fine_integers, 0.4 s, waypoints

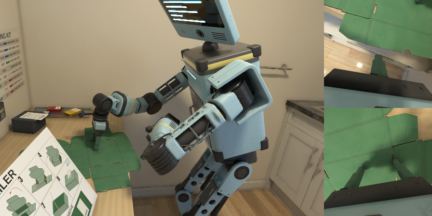R 568 -15 22, 16 4 -99, 26 -96 1, 84. L 334 56 -9, 55 15 -82, 27 -96 1, 0. Base. Camera 398 982 599, -13 -93 -36, -99 10 9
56761,-1549,2224,-30867,-4151,-2567,8437,33385,5568,-927,-28991,-3983,-9123,0,0,0,0

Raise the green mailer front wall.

56744,-1586,1476,-30868,-4145,-2565,8437,33401,5584,-933,-29007,-3972,-9104,0,6,-5,-1
